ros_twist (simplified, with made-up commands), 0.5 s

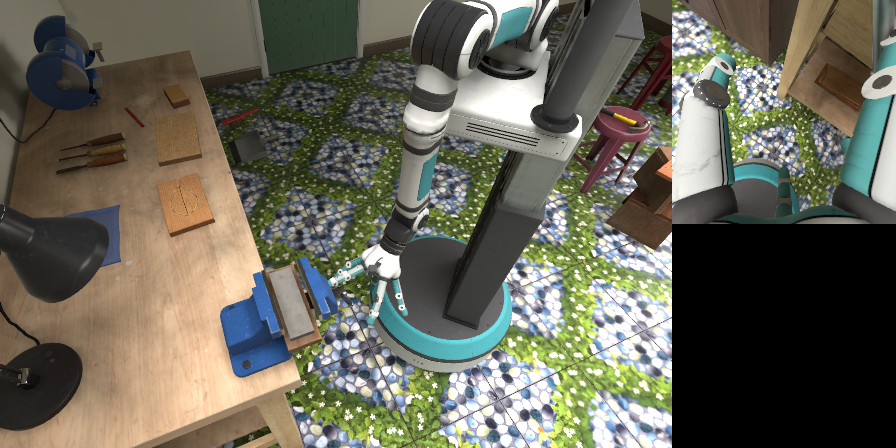R 215 487 811, 22 58 -78, 52 -75 -41, 158, tips 0 -90 147, 122 -39 120, 53 72 147, -53 73 147, -111 -36 131. Camera 83 958 1699, 25 -58 -77, -92 -39 0

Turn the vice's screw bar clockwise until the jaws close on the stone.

twist: {linear: {x: -0.125, y: 0.127, z: 0.074}, angular: {x: 0.00, y: 0.00, z: 0.00}}
gripper: {position: 0.158}
thumb: {thumb_x: 0.000, thumb_y: 0.000, thumb_z: 0.000}
index: {index_x: -0.007, index_y: 0.005, index_z: 0.009}
middle: {middle_x: 0.000, middle_y: 0.000, middle_z: 0.000}
ring: {ring_x: 0.000, ring_y: 0.000, ring_z: 0.000}
little: {little_x: 0.000, little_y: 0.000, little_z: 0.000}
